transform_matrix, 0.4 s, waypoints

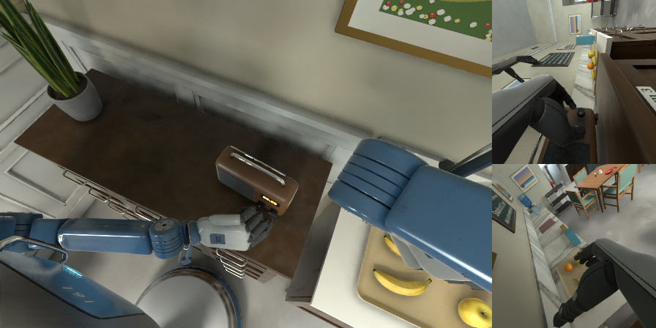R 532 -510 1383, 75 -41 -52, -62 -71 -34, 136, tips 21 -16 175, 30 148 177, 6 149 178, -18 150 173, -40 147 146. L 484 -172 1019, 85 -30 -44, 11 91 -41, 28, tips 22 -32 177, 22 -101 178, 9 -61 105, -14 -57 94, -30 -55 85. Camera 258 -222 1795, 42 18 -89, 42 -91 1
right matrix: 0.229 -0.624 0.748 0.532 -0.576 -0.706 -0.413 -0.510 0.785 -0.336 -0.520 1.383; gripper: 0.136; thumb: 0.021 -0.016 0.175; index: 0.030 0.148 0.177; middle: 0.006 0.149 0.178; ring: -0.018 0.150 0.173; little: -0.040 0.147 0.146
left matrix: -0.521 0.110 0.846 0.484 -0.296 0.907 -0.300 -0.172 -0.800 -0.407 -0.440 1.019; gripper: 0.028; thumb: 0.022 -0.032 0.177; index: 0.022 -0.101 0.178; middle: 0.009 -0.061 0.105; ring: -0.014 -0.057 0.094; little: -0.030 -0.055 0.085

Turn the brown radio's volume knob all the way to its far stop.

right matrix: 0.227 -0.625 0.747 0.532 -0.575 -0.705 -0.415 -0.510 0.786 -0.336 -0.519 1.383
left matrix: -0.525 0.113 0.843 0.485 -0.500 0.761 -0.414 -0.162 -0.688 -0.639 -0.343 1.017; gripper: 0.029; thumb: 0.022 -0.031 0.177; index: 0.021 -0.101 0.178; middle: 0.009 -0.062 0.106; ring: -0.014 -0.057 0.093
